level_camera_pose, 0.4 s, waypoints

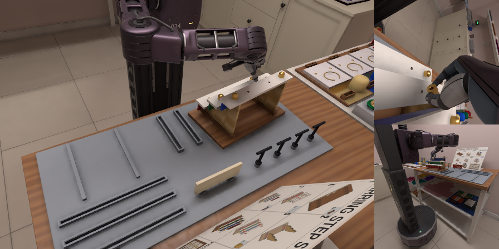R 247 443 657, 47 88 2, -4 0 100, 5, tips 13 26 104, 13 51 105, 6 37 56, -8 34 50, -18 33 45. Base. Camera 1399, 5 72 69, 100 -8 0
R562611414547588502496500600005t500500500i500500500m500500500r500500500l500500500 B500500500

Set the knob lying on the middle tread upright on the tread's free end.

R561607413547588500501500600000t501506498i501494498l501500501
